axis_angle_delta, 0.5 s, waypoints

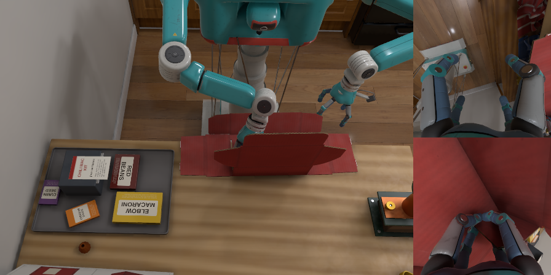R 555 -60 837, 48 -25 -84, 14 -92 36, 1, tips 0 -6 122, 8 0 122, 0 8 122, -8 0 123. L 346 255 829, 12 -18 -98, 86 51 1, 105, tips 0 59 123, 59 0 123, 0 -59 123, -60 0 123. Base. Camera 1109 -151 1899, -51 -2 -86, -3 100 0

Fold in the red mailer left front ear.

right position: -0.1 -0.1 -1.3; rotation: 0.14 0.97 0.19 1.2; gripper: 0.0; thumb: 0.0 1.3 -0.7; index: -1.8 -0.2 -1.2; middle: -0.1 -1.8 -1.1; ring: 2.0 0.0 -1.3
left position: 6.5 -2.5 3.6; rotation: 0.04 -0.04 -1.00 0.3; gripper: 10.5; thumb: 0.0 0.0 0.0; index: 0.0 0.0 0.0; middle: 0.0 0.0 0.0; ring: 0.0 0.0 0.0
base: 0.0 0.0 0.0
